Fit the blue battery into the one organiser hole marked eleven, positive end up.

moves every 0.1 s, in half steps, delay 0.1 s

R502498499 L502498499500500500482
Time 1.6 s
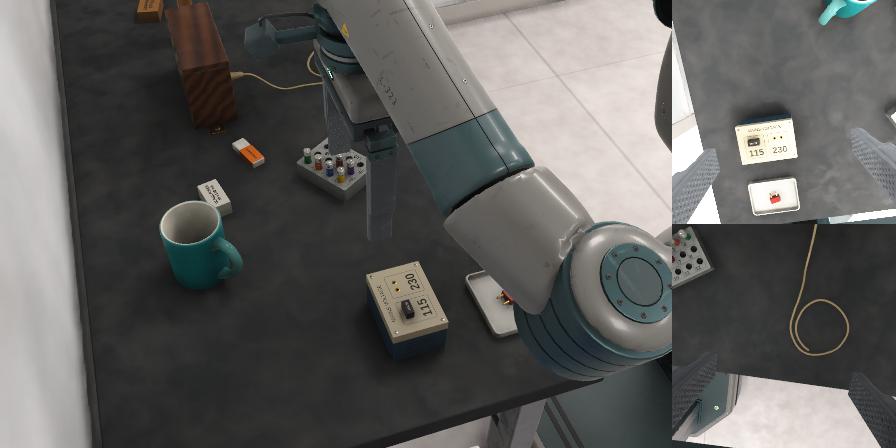C547 R505641522500600500471500596128e571567576 L503643400500600500471500596128e548612338

L501502511499500504500e499492506
L501510529498502508468e501484506
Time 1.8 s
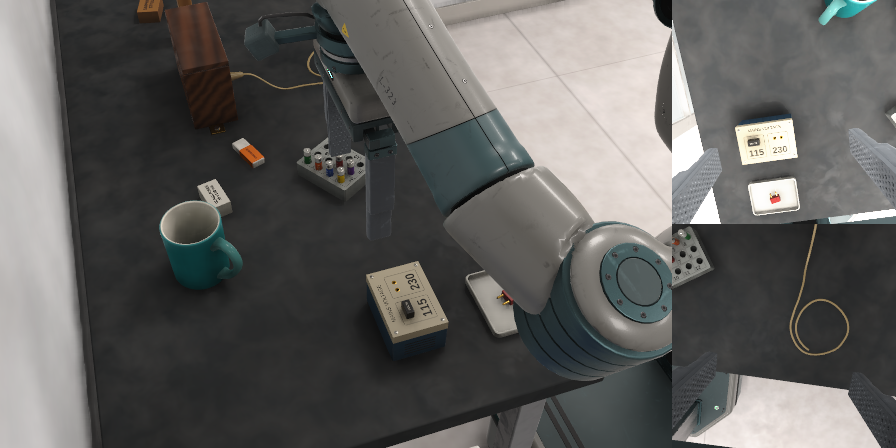C547 R505641522500600500471500596128e571567576 L503643400500600500471500596110e548612338

L500522558498504516500e501464513
L500534584497506522481e500446525
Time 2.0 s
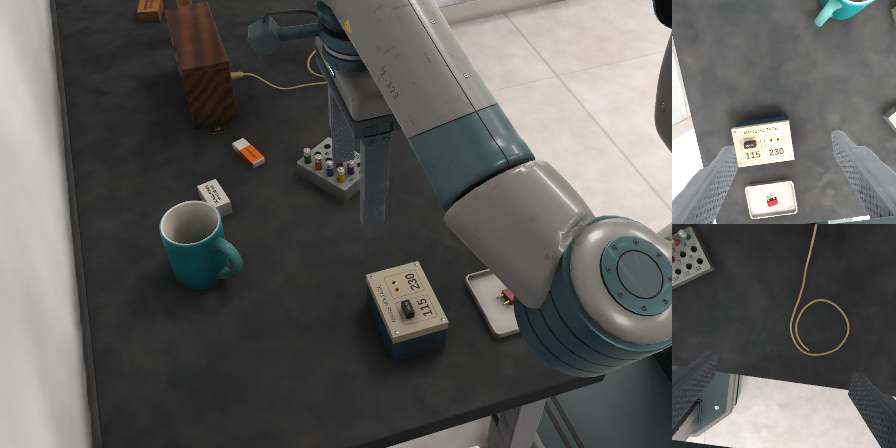C547 R505641522500600500471500596128e571568576 L502644403498600499472500596092e548611338

L498544600495508528500e494450540
L496548608494510532482e484472556
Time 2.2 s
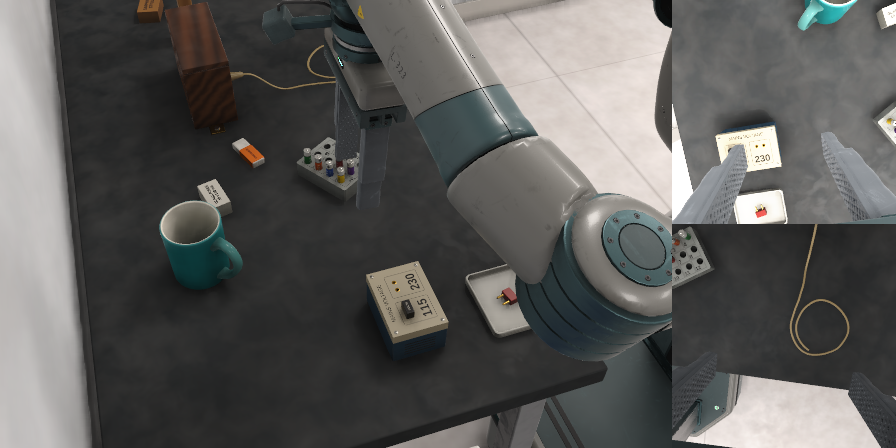C547 R505641522500600500471500596128e571567576 L502647410491600498473500596073e548607340

L495550610496510534500e478496563
L495552610496510534482e474508572
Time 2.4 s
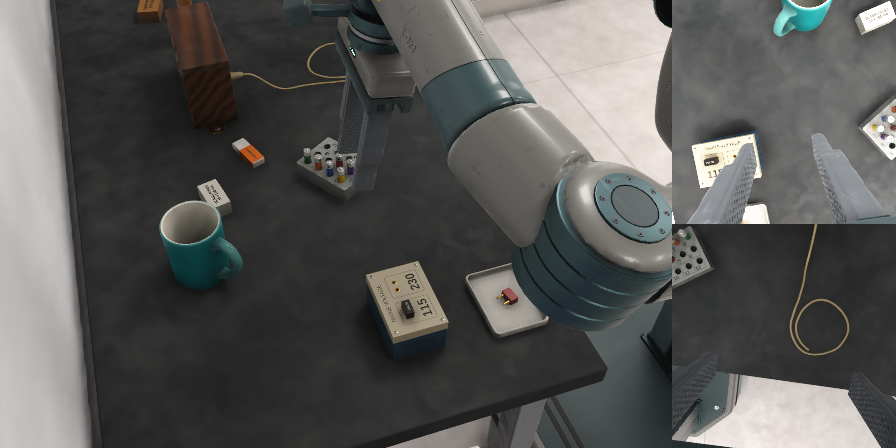C547 R505641522500600500471500596128e571567576 L502652419482598496476499597054e547603344

L495552610495510536500
R504496499 L495554610495510538482
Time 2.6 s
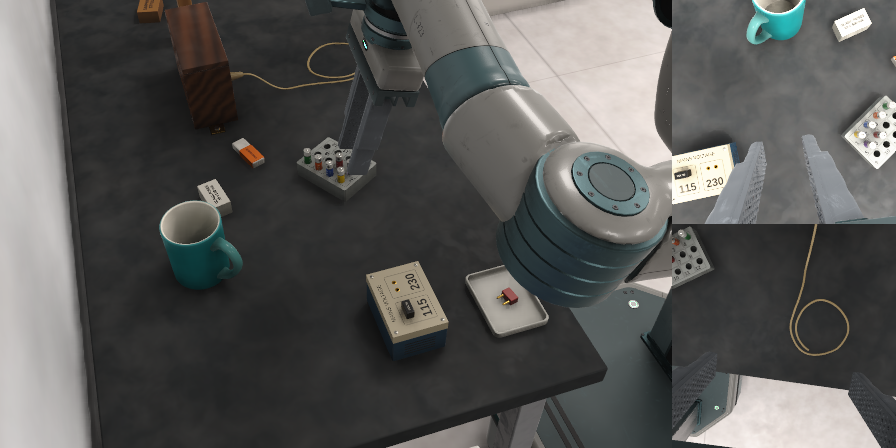C547 R505641522500600500471500596128e571567576 L501656428473596495479499598036e545603349

L496556608494512540500
L495558604494512540500
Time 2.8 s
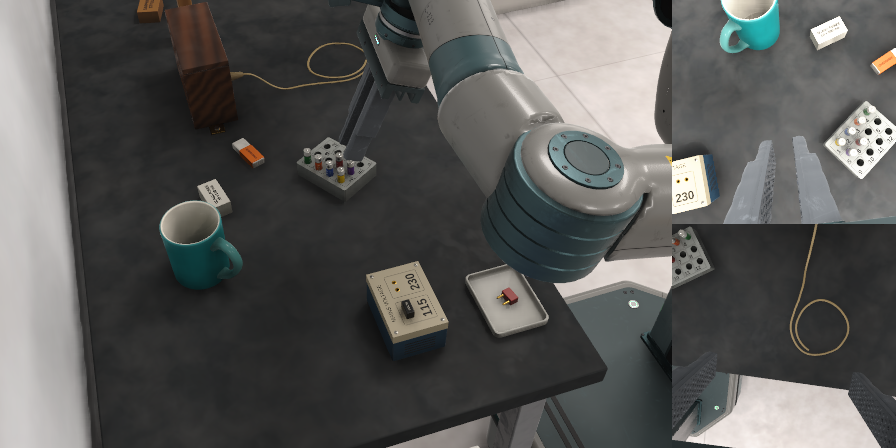C547 R505641522500600500471500596128e571567576 L500661437462592494481499598018e543604356

R502498499 L495558596494512542500
L495558585494512542500
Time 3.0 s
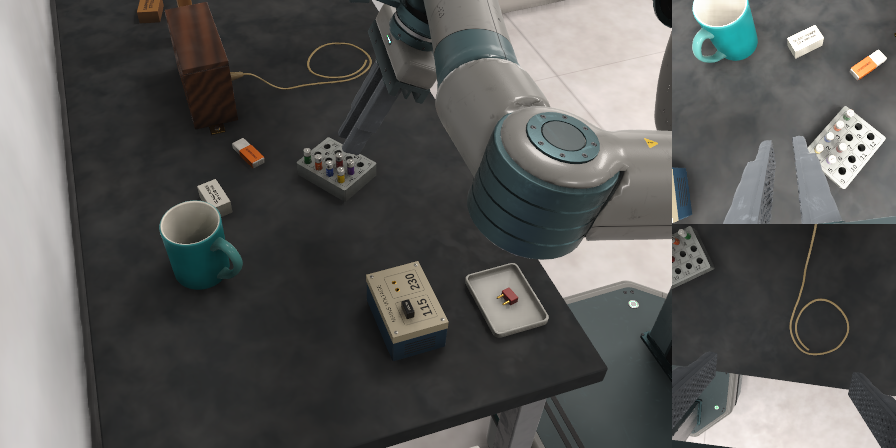C547 R505641522500600500471500596128e571567576 L500666446452588494485499599018e541606364

L495554569494512540500
L498546551496510534500
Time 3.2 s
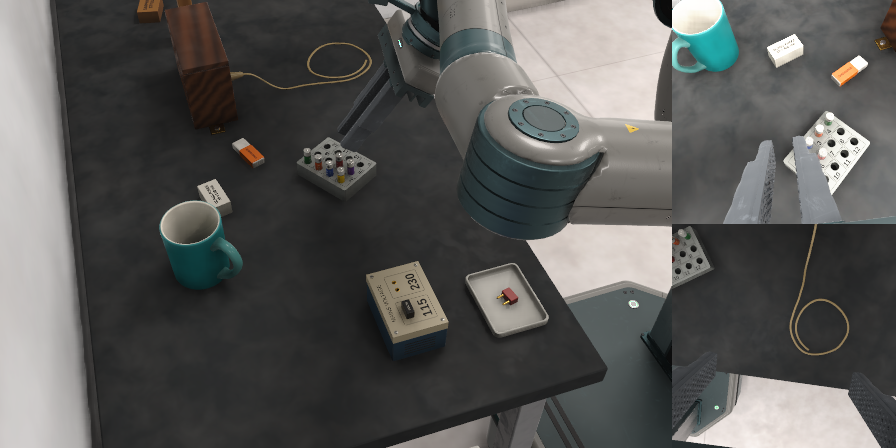C547 R505641522500600500471500596128e571567576 L499671453442581494488499599018e539608371

L498534533498508526500e496516542
L500524516498506518500e498510526
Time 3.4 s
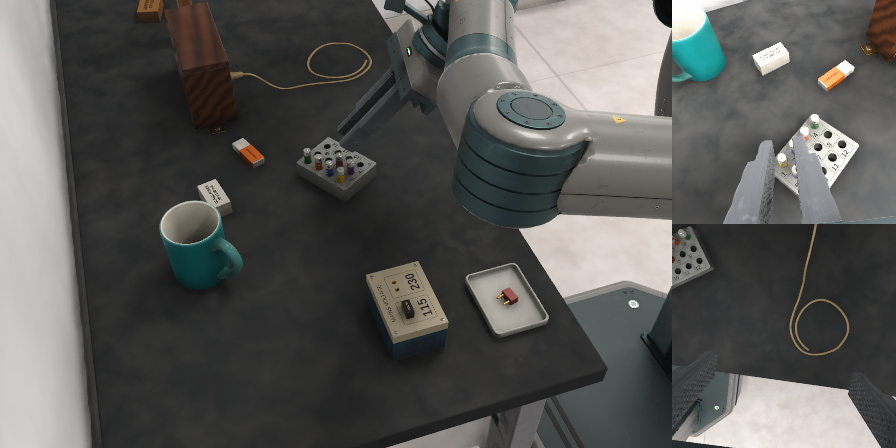C547 R505641522500600500471500596128e571567576 L499675457434575494491500600018e539611376

L501512506
hold
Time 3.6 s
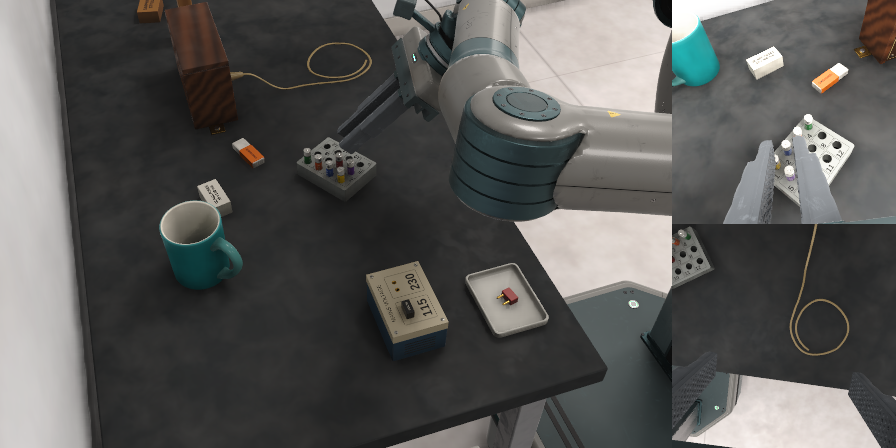C547 R505641522500600500471500596128e571567576 L498677459430572495493500600018e538611379

hold
hold
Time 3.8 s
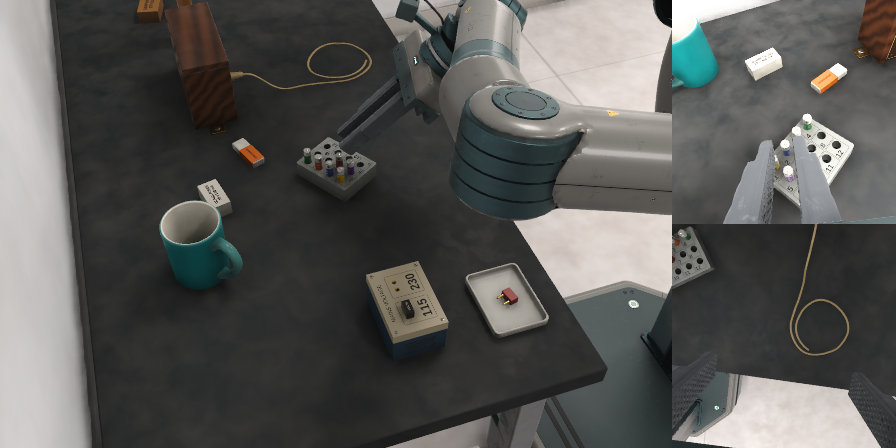C547 R505641522500600500471500596128e571567576 L498677459430571495493500600018e538612380

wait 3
L505496497
hold
hold
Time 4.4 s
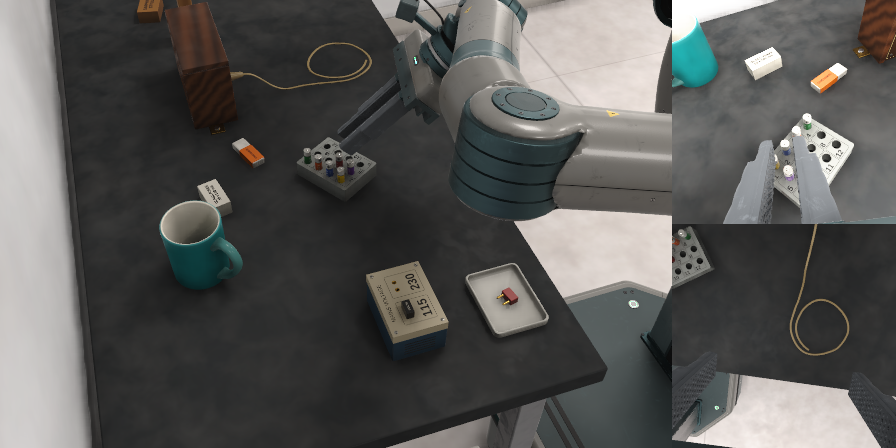C547 R505641522500600500471500596128e571567576 L499677459430571495493500600018e538612379

hold
L500498498
L492502498500500502500
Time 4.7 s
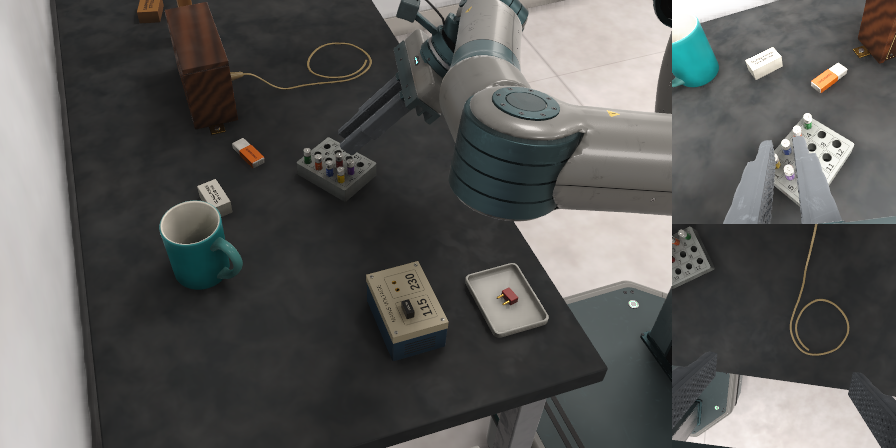C547 R505641522500600500471500596128e571567576 L499677459430571495493500600018e538612379

L482508498
L470516497
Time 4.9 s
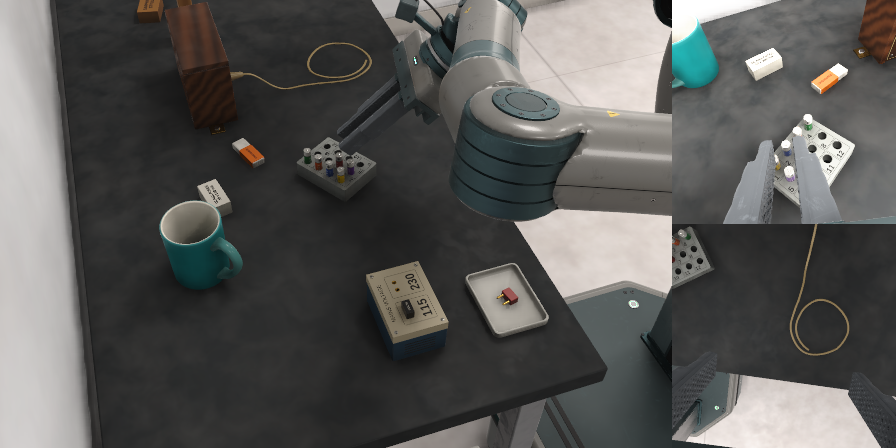C547 R505641522500600500471500596128e571567576 L498677459429571495493500600018e538612379

L462522497
L464522495
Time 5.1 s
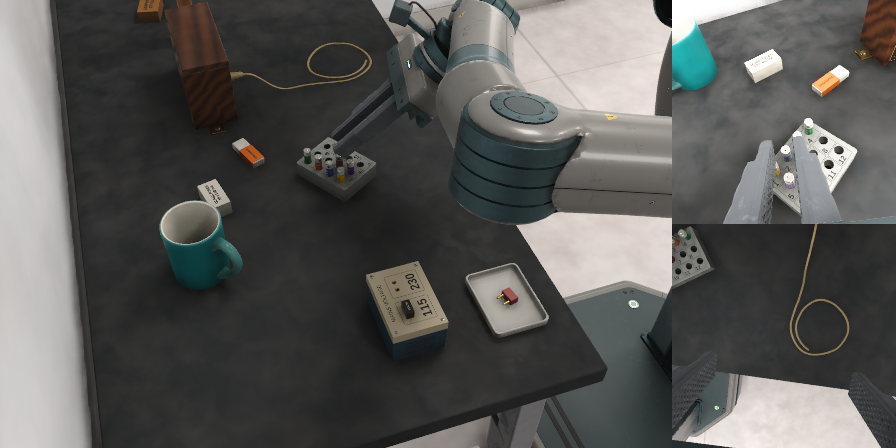C547 R505641522500600500471500596128e571567576 L495679459429571495493500600018e538613379

L474522496
L488522497
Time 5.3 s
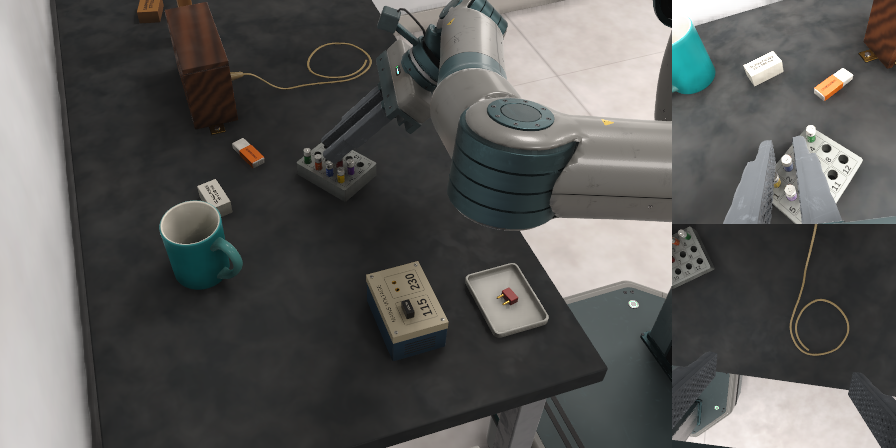C547 R505641522500600500471500596128e571567576 L492681458429571495493500600018e538615379

L496524499
L500520500
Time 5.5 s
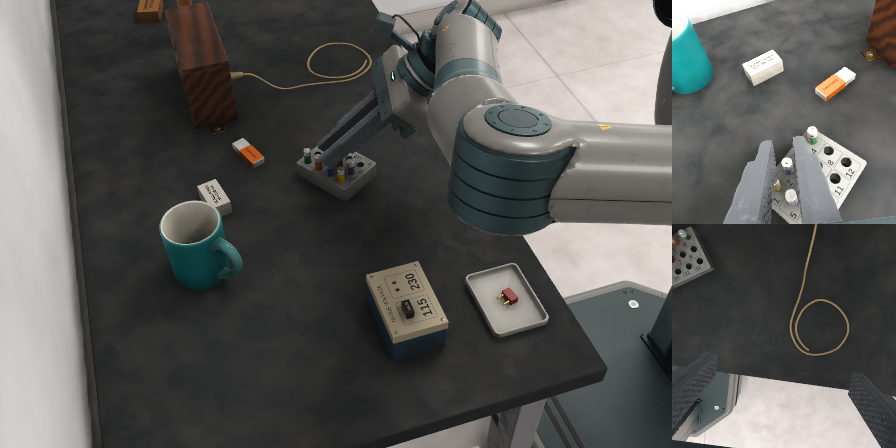C547 R505641522500600500471500596128e571567576 L491683458429571495493500600018e538616379

L502514500
L502508499
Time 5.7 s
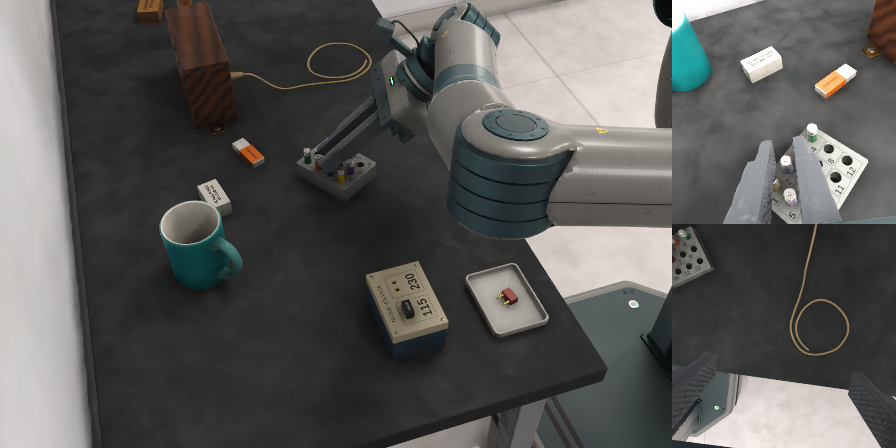C547 R505641522500600500471500596128e571567576 L491685458429570495493500600018e538618379

hold
hold
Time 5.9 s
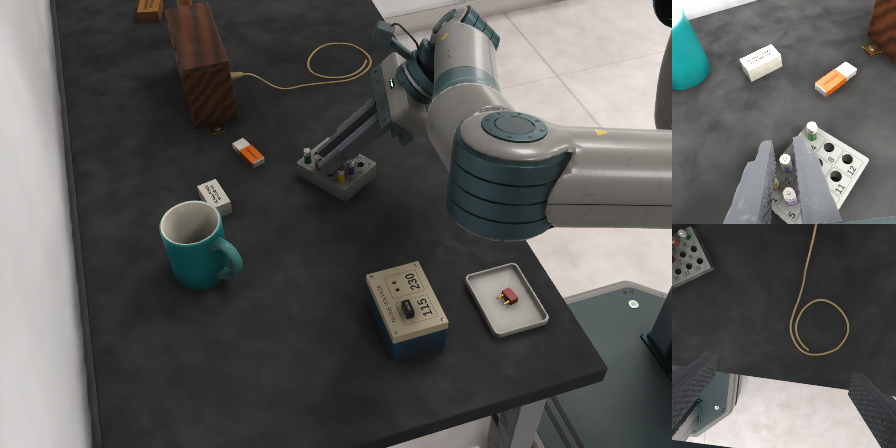C547 R505641522500600500471500596128e571567576 L491686458429570495493500600018e538618379

hold
L502498499500500500496
hold
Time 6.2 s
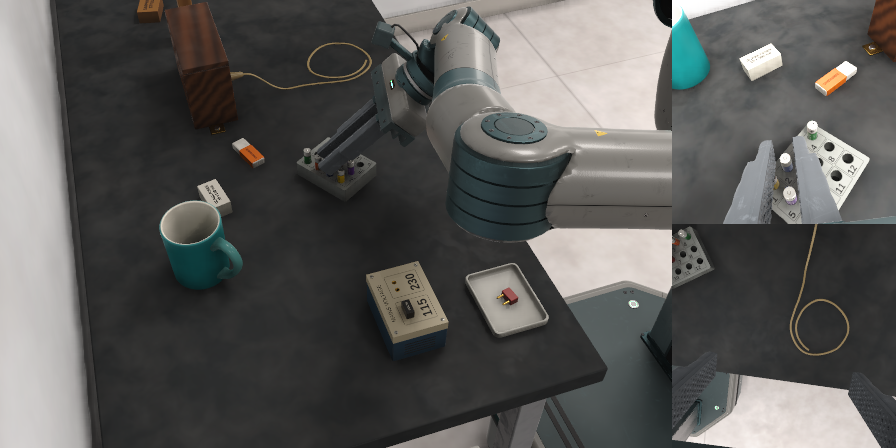C547 R505641522500600500471500596128e571567576 L491686458429570495493500600018e538619379

hold
L502498499500500500496
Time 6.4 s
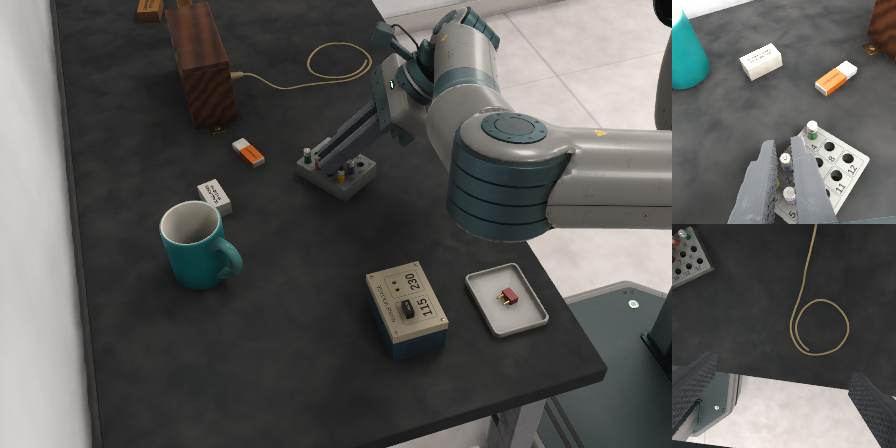C547 R505641522500600500471500596128e571567576 L491686458429571495493500600014e538619379

hold
L502498499500500500497
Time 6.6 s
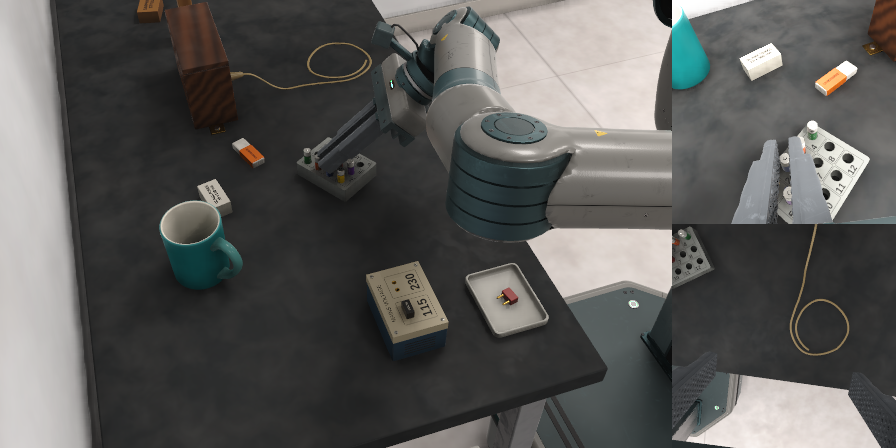C547 R505641522500600500471500596128e571567576 L491686458429571495493500600010e538619379

hold
hold
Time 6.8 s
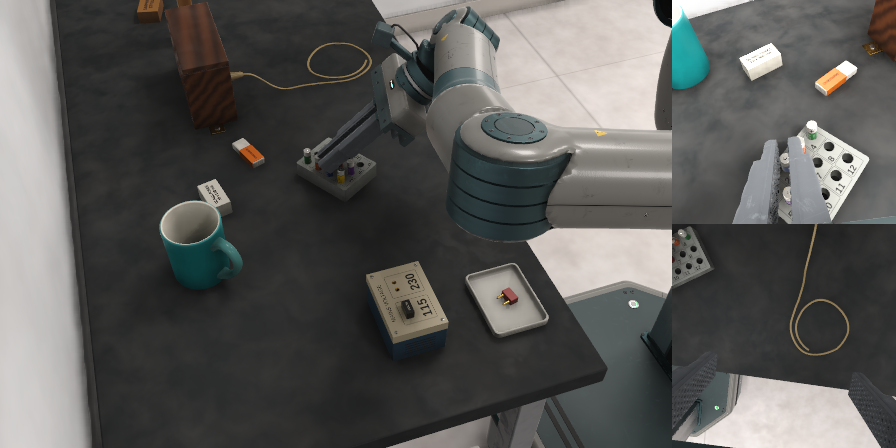C547 R505641522500600500471500596128e571567576 L491686458429571495493500600009e538619379

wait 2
L502492500
L502486500
L502476499e501484502
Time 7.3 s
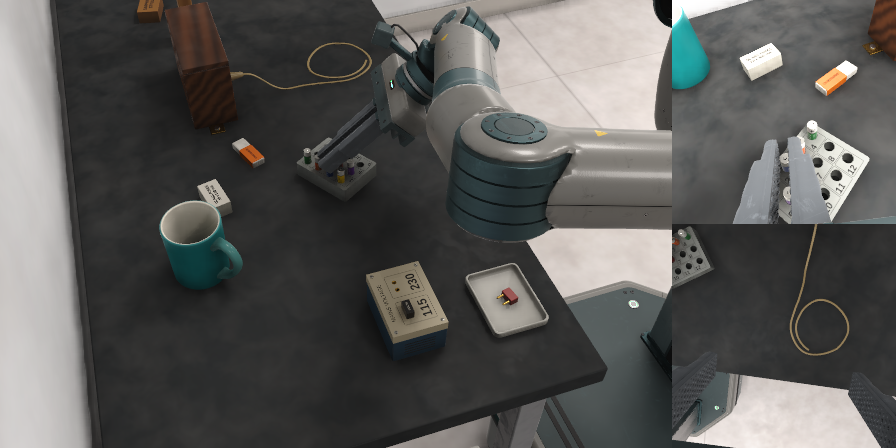C547 R505641522500600500471500596128e571567576 L491686458429571495493500600009e538619379

L502468499e502478500
L502458499e503472497
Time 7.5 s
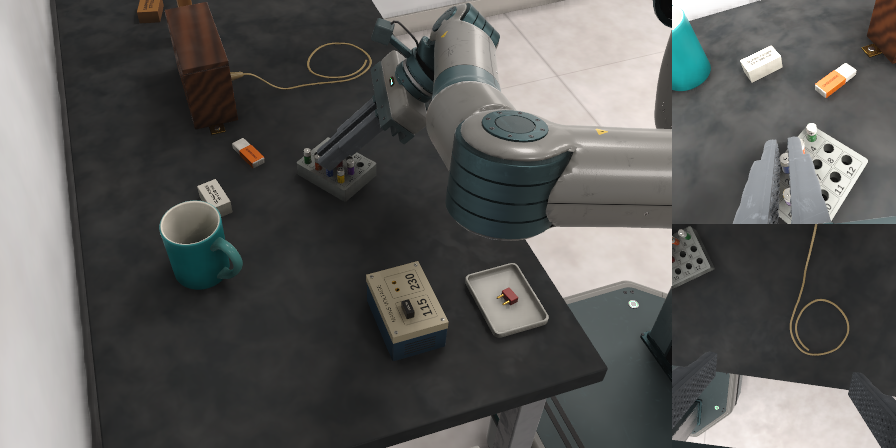C547 R505641522500600500471500596128e571567576 L491685458429571495493500600009e538618379

L502450500e504468501
L503448505
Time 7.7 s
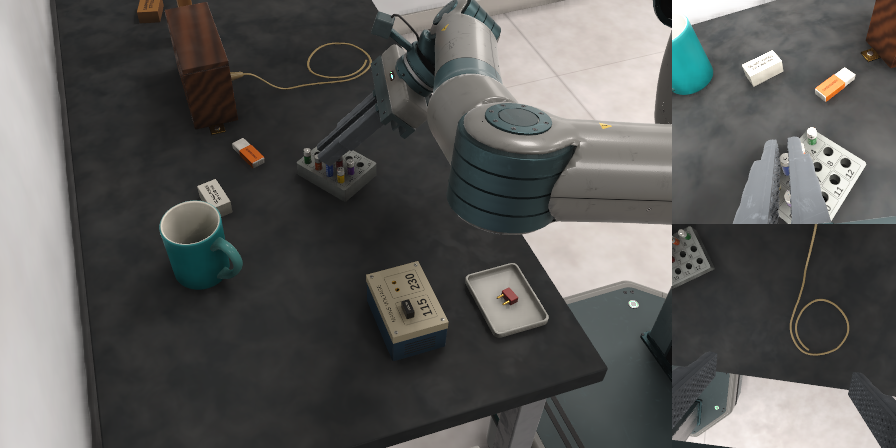C547 R505641522500600500471500596128e571567576 L491682458429571495493500600009e538615379

L505450512
L511464532
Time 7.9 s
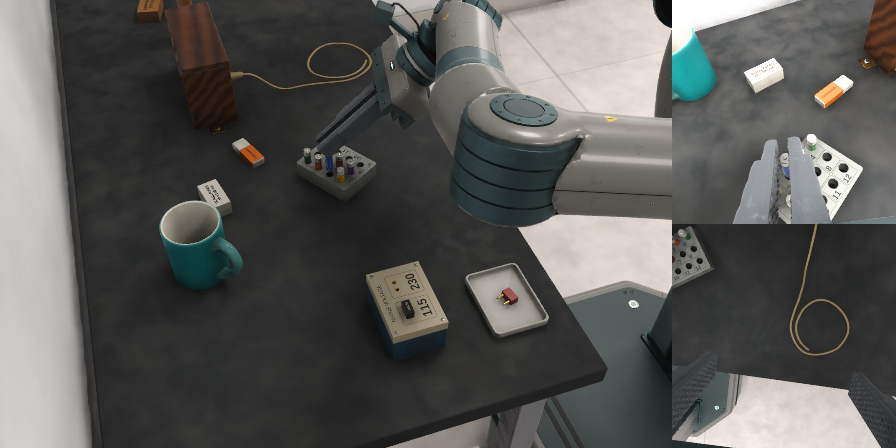C547 R505641522500600500471500596128e571567576 L491678459429571495493500600009e538612379

L515480547
L517500558
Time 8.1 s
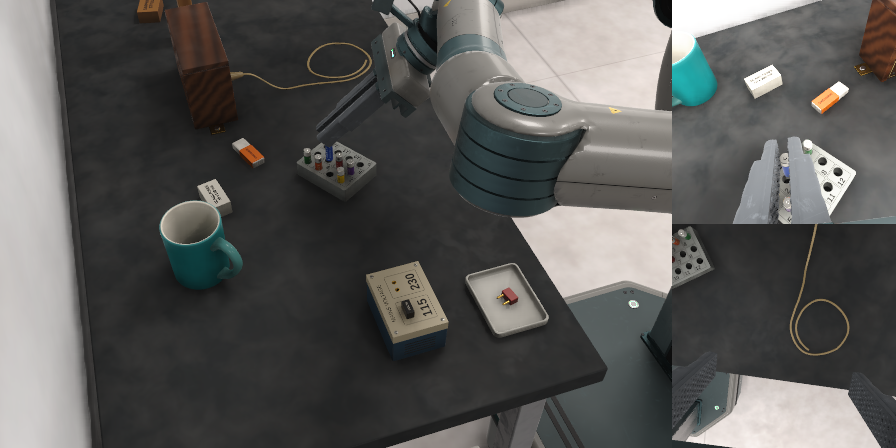C547 R505641522500600500471500596128e571567576 L491674460429571495493500600009e538610380

L515514555
L513526538
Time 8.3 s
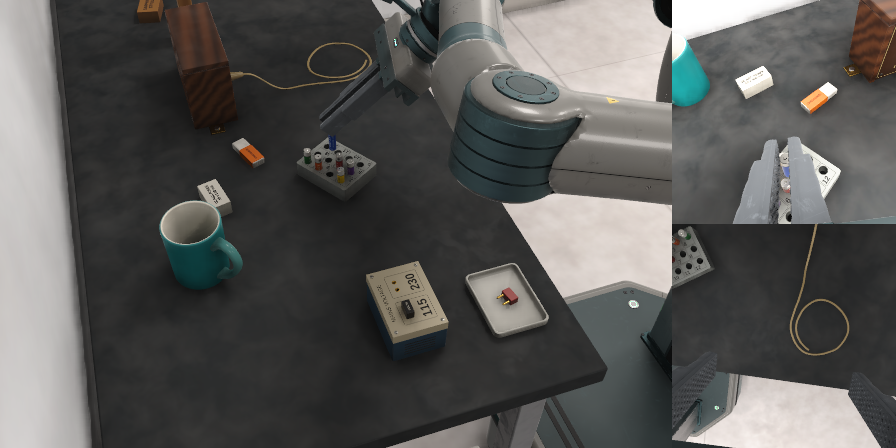C547 R505641522500600500471500596128e571567576 L492674465430571495493500600009e539611385

L507532520e499520529
L504528507
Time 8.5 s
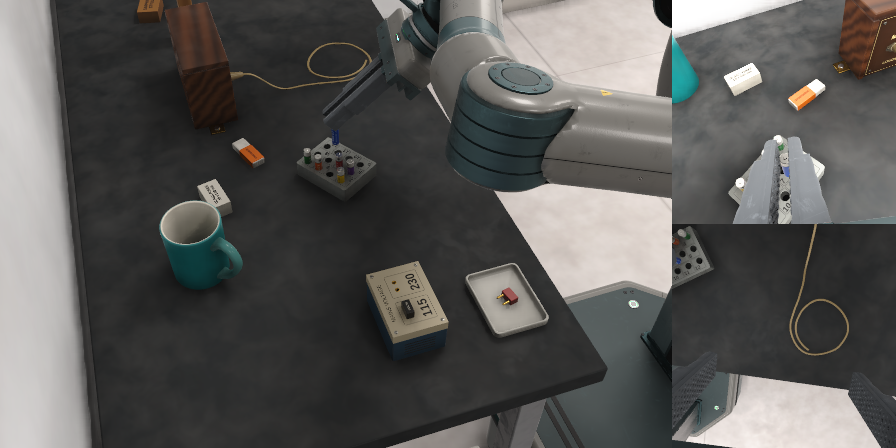C547 R505641522500600500471500596128e571567576 L493676469430571495493501600009e538612389

L504518501502500500500
L504508499
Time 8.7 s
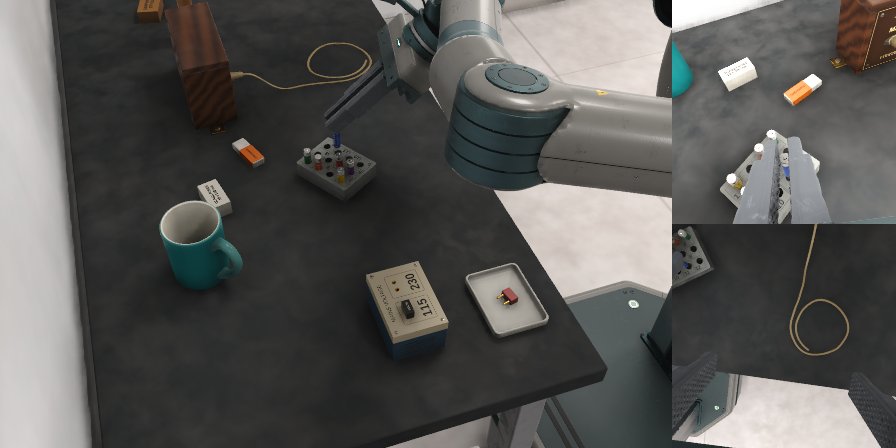C547 R505641522500600500471500596128e571567576 L493678470429571495493501600009e538614391

hold
L502500499
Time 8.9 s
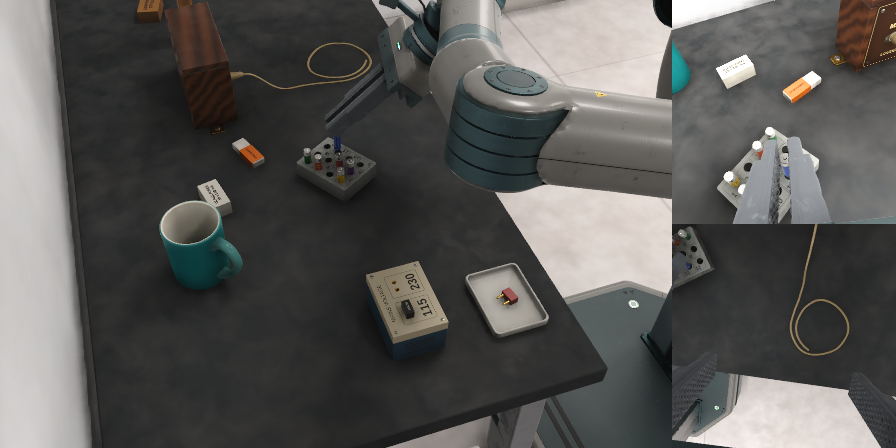C547 R505641522500600500471500596128e571567576 L494680470429571495493500600009e538614391

hold
hold
L502500499
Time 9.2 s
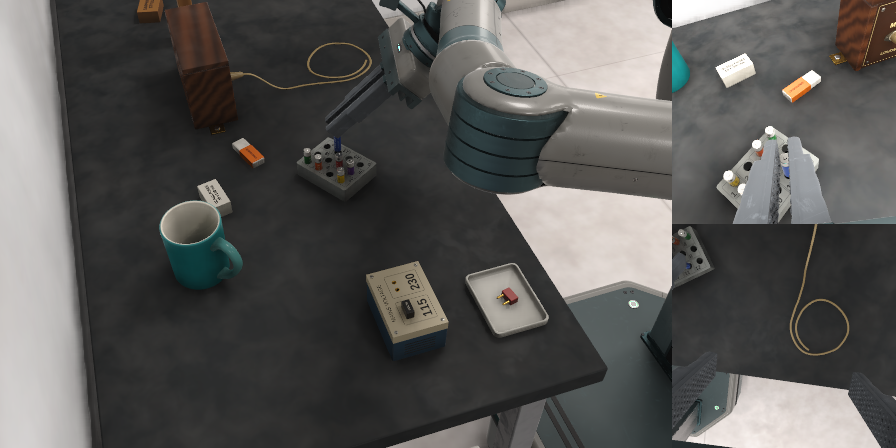C547 R505641522500600500471500596128e571567576 L494680470429571495493500600009e538614390

L502504499
L502510499
L502512499
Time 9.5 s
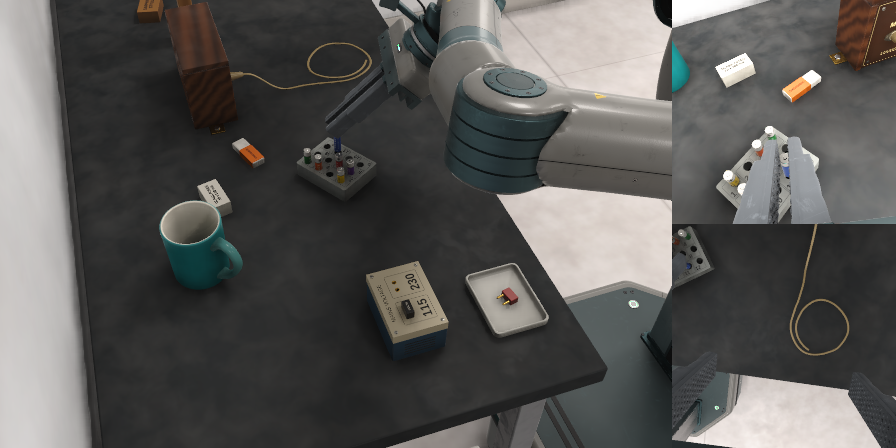C547 R505641522500600500471500596128e571567576 L494680470429571495493500600009e538615390

L502512499
L502512499
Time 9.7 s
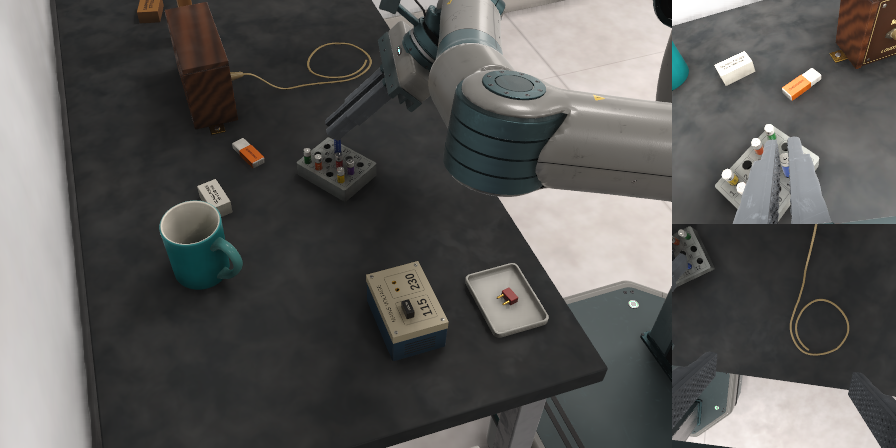C547 R505641522500600500471500596128e571567576 L494681470430571495493500600009e538616390

L502512499
L502512499
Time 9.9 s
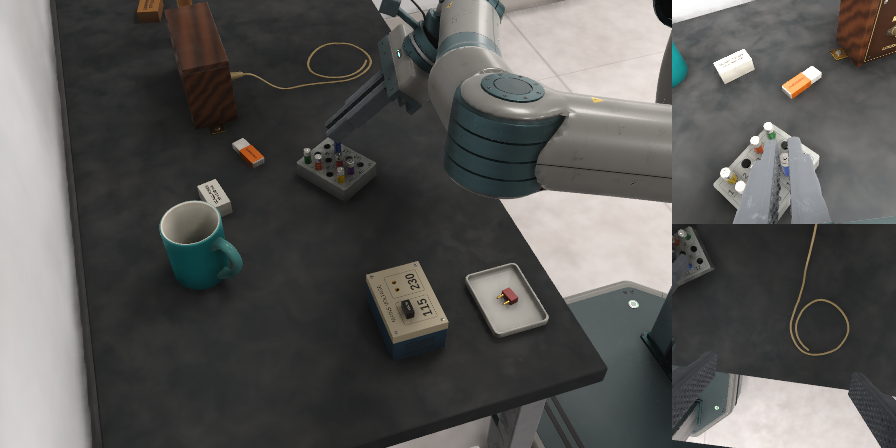C547 R505641522500600500471500596128e571567576 L494683470429571495493500600009e538616391

L502512499
L502512499
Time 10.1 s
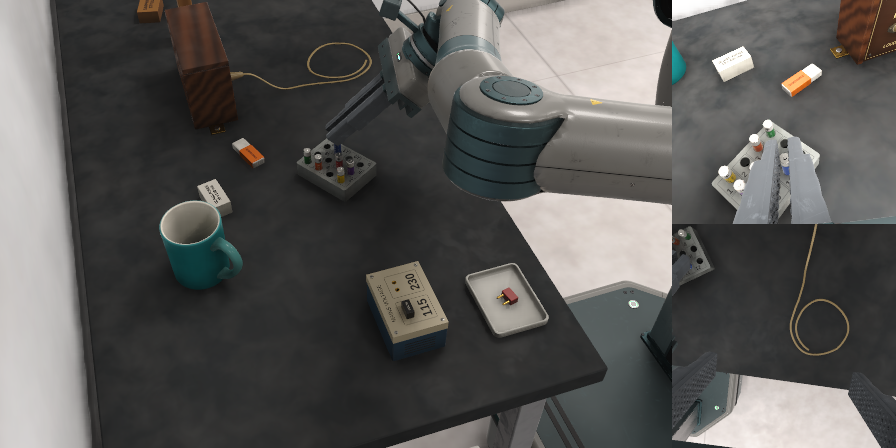C547 R505641522500600500471500596128e571567576 L494684470429571495493500600009e538617391

L502510499
L502508499
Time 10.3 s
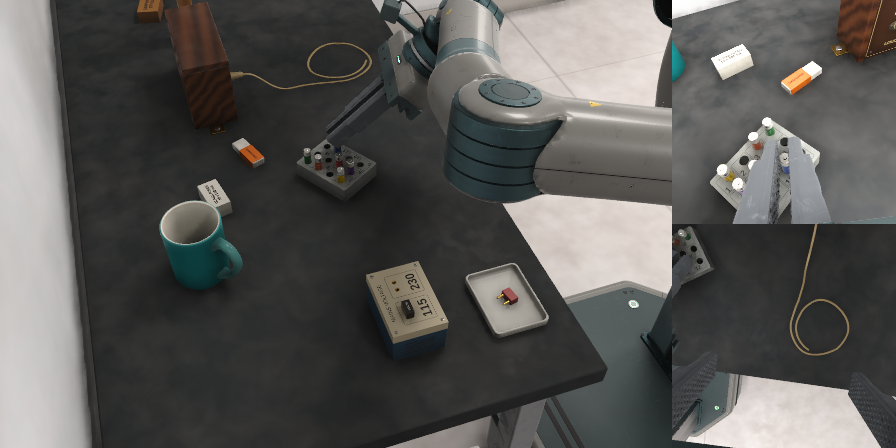C547 R505641522500600500471500596128e571567576 L494685470429571495493500600009e538618391

hold
L502502499
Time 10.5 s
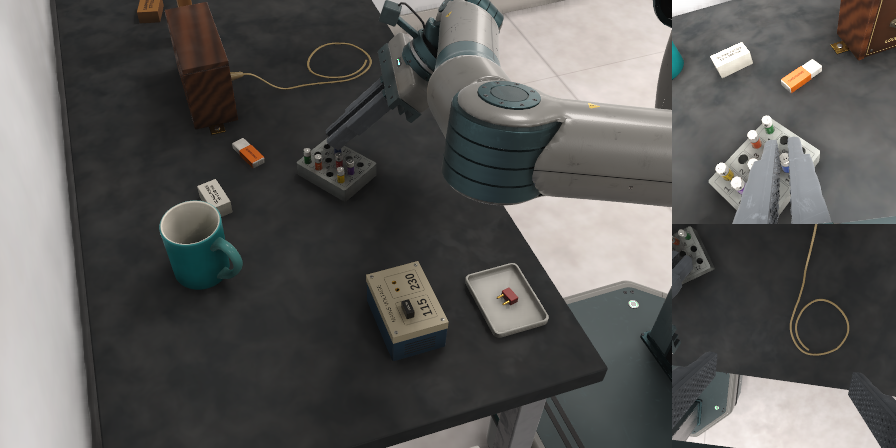C547 R505641522500600500471500596128e571567576 L494686470429571495493500600009e538619391

hold
hold
L502500499500500500508
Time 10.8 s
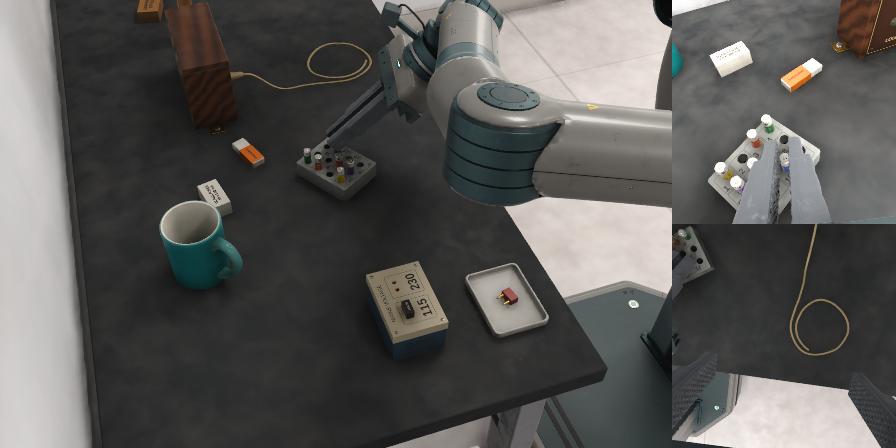C547 R505641522500600500471500596128e571567576 L494686470429571495493500600010e538619391

hold
hold
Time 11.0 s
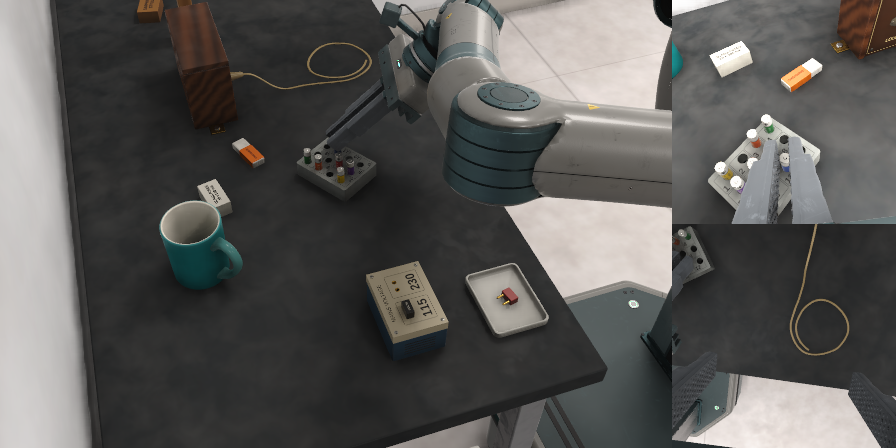C547 R505641522500600500471500596128e571567576 L494686470429571495493500600018e538619391

hold
L502492499
L502482499
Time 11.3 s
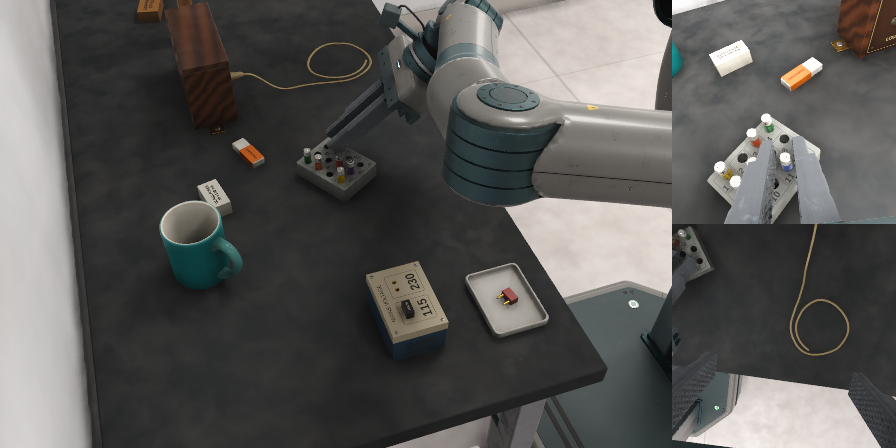C547 R505641522500600500471500596128e571567576 L494687470430571495493500600018e538619391

L504464499
L510442500e504462501
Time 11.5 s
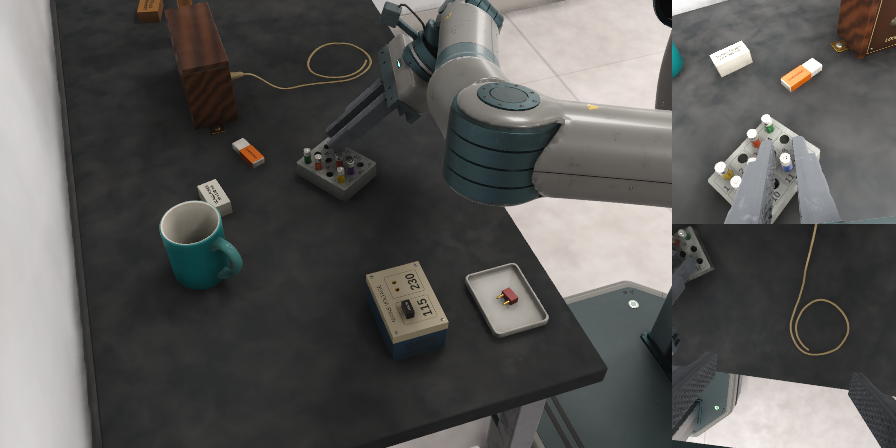C547 R505641522500600500471500596128e571567576 L494686470430571495493500600018e538619391

L524422502500500500527e506446499
L549410504
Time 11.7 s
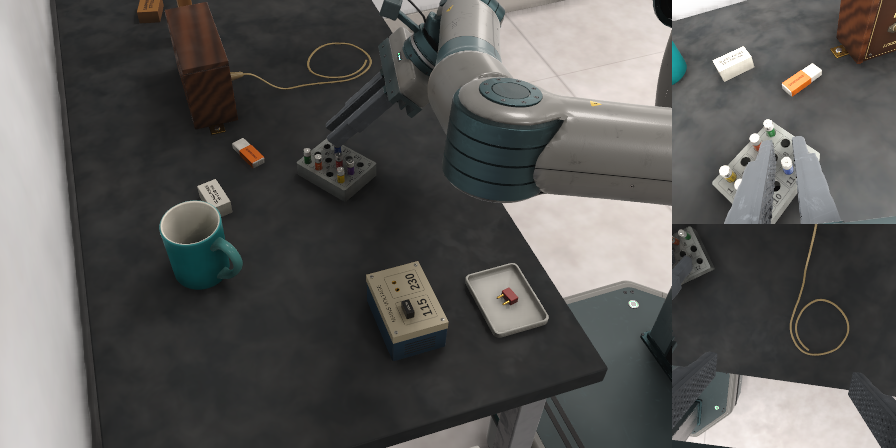C547 R505641522500600500471500596128e571567576 L494682470429571495493500600018e538616390

L563414503500500500540
L563430503500500500525
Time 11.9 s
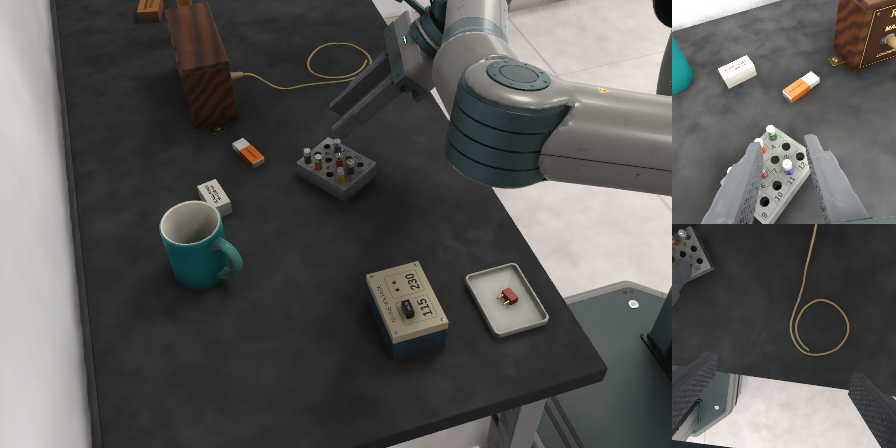C547 R505641522500600500471500596128e571567576 L497675471430571495493500600045e539611390

L551450502
L531472499
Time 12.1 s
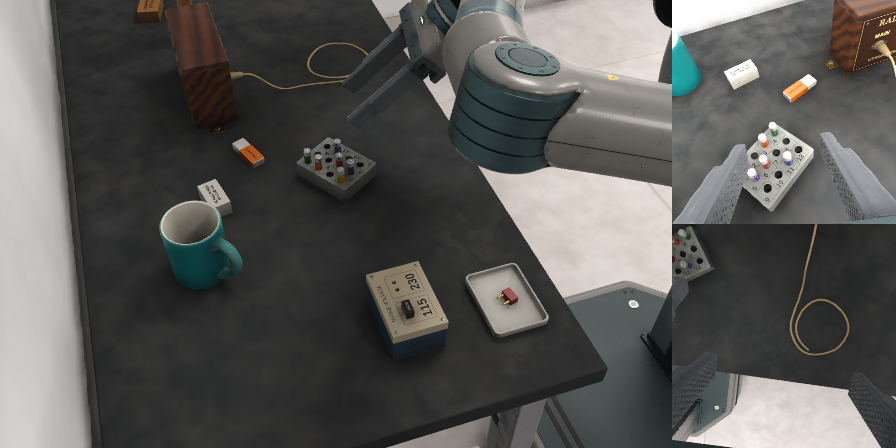C547 R505641522500600500471500596128e571567576 L502668471429571496493500600070e539607391

hold
hold
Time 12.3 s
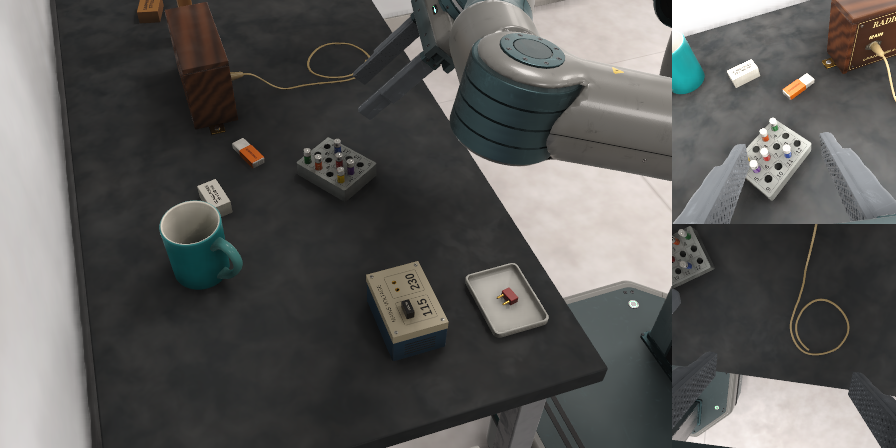C547 R505641522500600500471500596128e571567576 L506666471430571496493499600070e540606391

hold
hold
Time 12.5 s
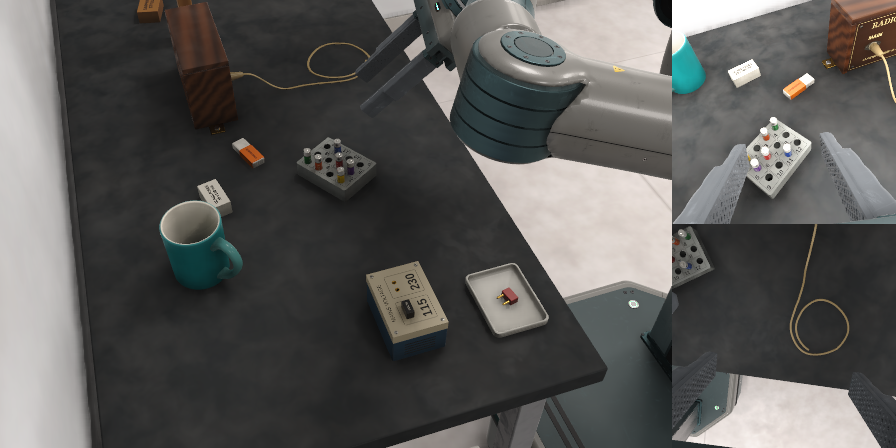C547 R505641522500600500471500596128e571567576 L506665471430571496493500600070e540605391

hold
hold
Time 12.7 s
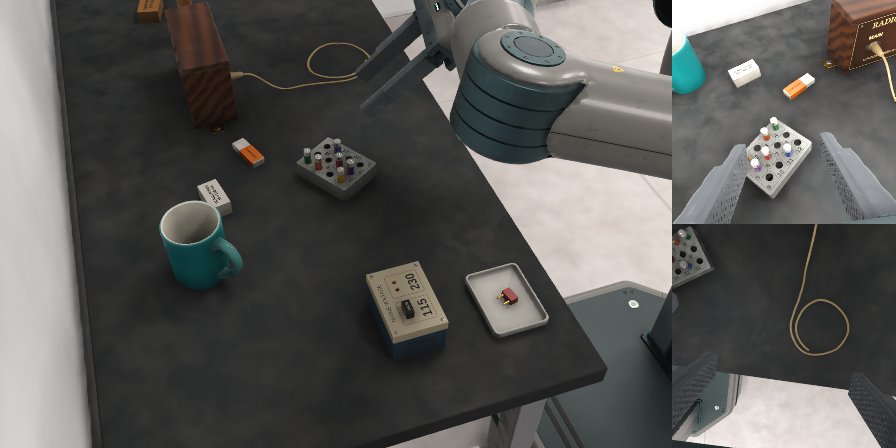C547 R505641522500600500471500596128e571567576 L506665471430571495493500600070e540605391

hold
hold
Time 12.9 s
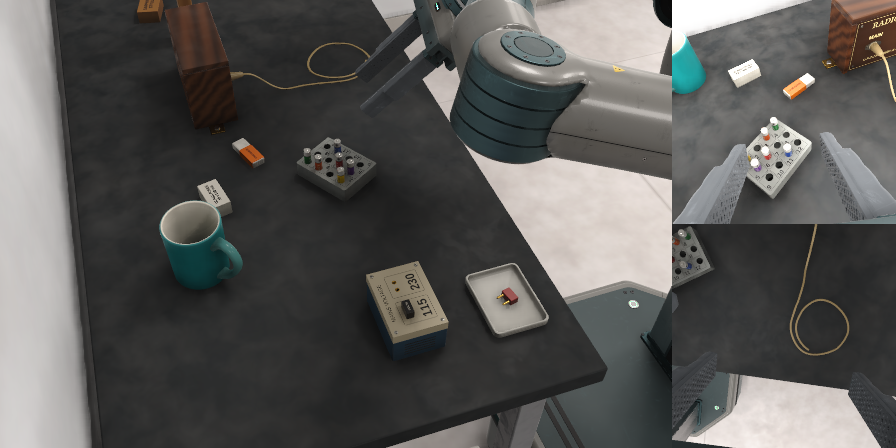C547 R505641522500600500471500596128e571567576 L506665471430571495493500600070e540605391

hold
hold
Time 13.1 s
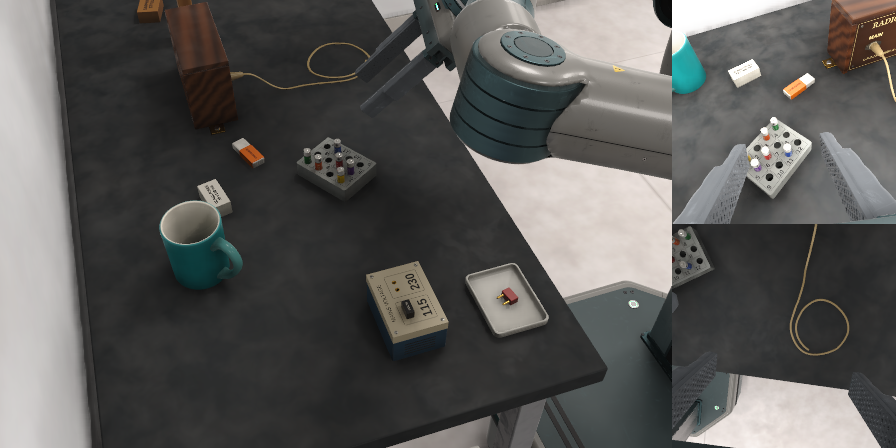C547 R505641522500600500471500596128e571567576 L506665471430571495493500600070e540605391

done
